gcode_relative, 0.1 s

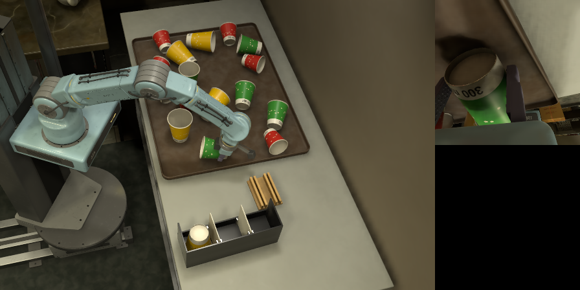R 632 68 859, -22 -5 -97, 23 -97 0, 71. Base. Camera 831 -904 2335, -12 56 -82, 96 29 5

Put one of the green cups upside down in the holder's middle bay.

G91 G1 X0.0 Y0.0 Z0.0 A0.0 B0.0 C0.0 S64.0
